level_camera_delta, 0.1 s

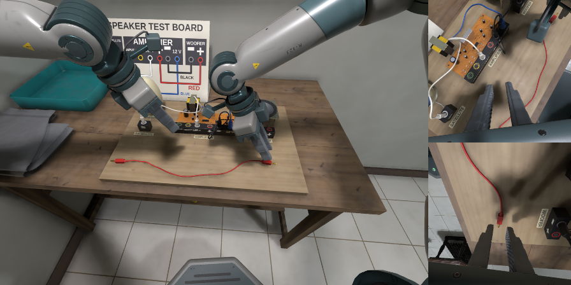R 152 416 318, 49 87 -12, 23 0 97, 25. L -118 343 356, 31 93 21, 58 0 -82, 25. Camera 1289, 0 76 65, 100 0 0

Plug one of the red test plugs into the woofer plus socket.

R500500500500500501500 L496500499498501503500
